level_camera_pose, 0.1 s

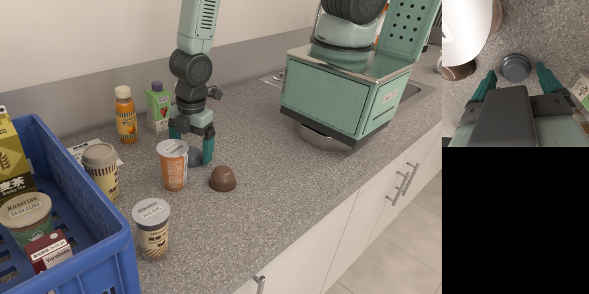R -52 468 673, 1 100 0, -86 1 51, 88. Camera 492, 3 56 83, 100 -5 0
R487617418501600500414501551088

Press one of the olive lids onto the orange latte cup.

R487619418500600500414500551088
